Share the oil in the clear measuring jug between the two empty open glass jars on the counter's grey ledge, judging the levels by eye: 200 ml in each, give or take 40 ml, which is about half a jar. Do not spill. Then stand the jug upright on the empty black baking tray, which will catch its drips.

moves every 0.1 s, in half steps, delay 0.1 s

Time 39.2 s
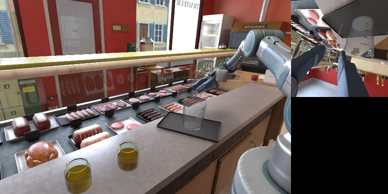C520 R576573489420550467536497407039e614504423

done
